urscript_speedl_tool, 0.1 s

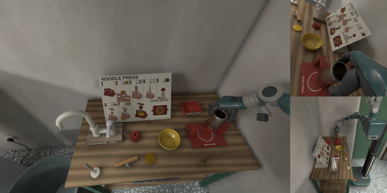R 360 542 353, 0 100 -1, -85 0 52, 66, tips 15 6 125, 24 87 126, 6 87 125, -10 40 66, -22 40 59. Base. Camera 1543, 0 75 66, 100 0 0

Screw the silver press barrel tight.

speedl(in_tool([-0.004, 0.010, 0.001, -0.01, -0.01, -2.01]), a=5)
rq_move(80)
set_thumb([0.000, 0.000, 0.000])
set_index([0.000, 0.000, 0.000])
set_middle([0.000, 0.000, 0.000])
set_ring([0.000, 0.000, 0.000])
set_little([0.000, 0.000, 0.000])
set_base([0.000, 0.000, 0.00])
